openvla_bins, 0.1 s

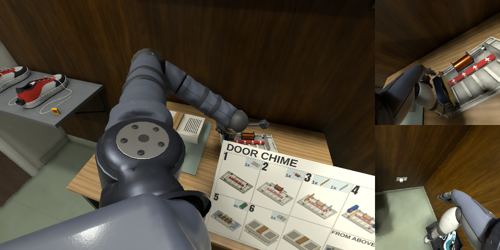R 623 207 89, 0 71 71, 93 -25 25, 96, tips 15 -12 123, 21 106 124, 4 106 125, -13 107 122, -28 104 102. L 172 60 781, -1 73 68, -4 68 -73, 70, tips 15 11 123, 15 -104 124, 7 -43 73, -10 -41 62, -21 -39 57. Head 69 45. Camera 1412, 0 -71 -71

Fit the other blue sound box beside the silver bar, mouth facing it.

128 128 128 128 128 128 255 128 128 128 128 128 128 128 128 128 128 128 128 128 128 128 129 128 128 128 128 128 185 128 128 128 127 128 128 128 128 128 128 128 128 128 128 128 128 128
